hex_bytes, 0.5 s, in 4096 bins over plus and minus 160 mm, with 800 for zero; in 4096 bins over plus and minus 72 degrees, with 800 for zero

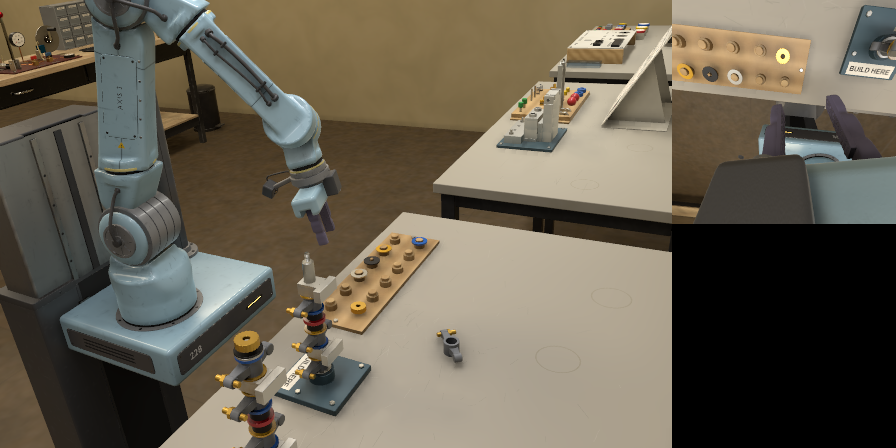R -56 476 994, 22 97 -5, -21 0 -98, 42. Base. Camera 666, -4 43 90, 100 9 0

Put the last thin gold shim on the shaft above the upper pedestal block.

8752DBA2B84D74E658692800800800
